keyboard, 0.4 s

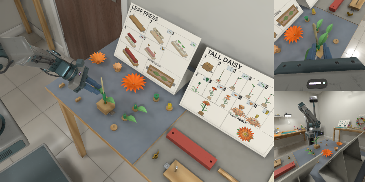R -165 843 693, 72 69 -6, -8 0 -100, 20. Camera 1793, 0 78 63, 100 0 0

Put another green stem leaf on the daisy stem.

> a1 f6 s17 q16
